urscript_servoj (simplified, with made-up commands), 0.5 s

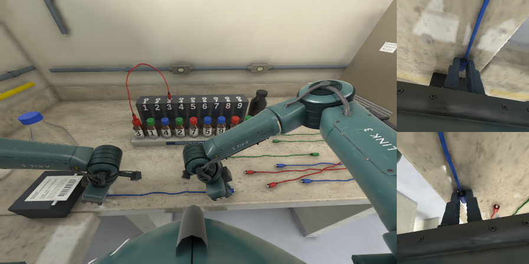R joints 95 12 -115 114 -90 96 11, 319 -109 15, 1 -51 -86, 100 1 0, 12. L joints 103 55 -129 131 -110 93 -11, 316 317 15, 0 49 -87, -100 -1 0, 12. Torso joints 436. Base. Camera 113 -3 462, 75 -2 -66, -3 -100 0
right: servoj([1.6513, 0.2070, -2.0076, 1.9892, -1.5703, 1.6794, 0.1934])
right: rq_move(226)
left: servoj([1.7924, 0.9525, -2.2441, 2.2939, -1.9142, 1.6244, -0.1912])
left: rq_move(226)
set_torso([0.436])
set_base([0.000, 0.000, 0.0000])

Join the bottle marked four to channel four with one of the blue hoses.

right: servoj([1.6797, 0.2145, -1.9793, 2.0015, -1.5401, 1.6974, 0.1940])
right: rq_move(254)
left: servoj([1.8271, 0.9638, -2.2182, 2.3133, -1.8722, 1.6506, -0.1984])
left: rq_move(254)
